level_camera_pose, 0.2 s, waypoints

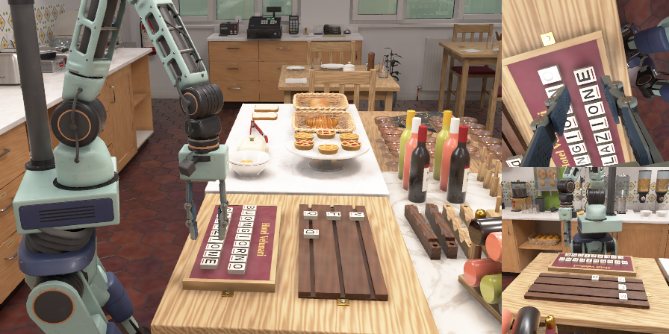R -99 527 1123, 1 100 0, -100 1 9, 47. Base. Camera 629, 0 33 95, 100 1 0
R475632531501600500400501509047 B500500500

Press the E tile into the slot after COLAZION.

R475615531500600500400500508047
